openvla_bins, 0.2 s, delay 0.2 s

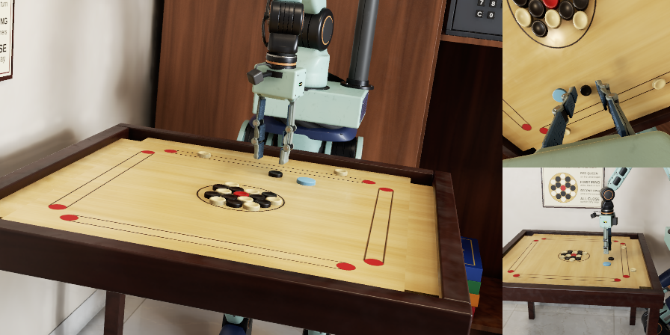R 44 -35 1640, -9 95 28, -90 -20 38, 46. Base. Camera 428, 11 -96 -25

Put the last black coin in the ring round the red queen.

130 128 132 125 128 128 84 128 128 128
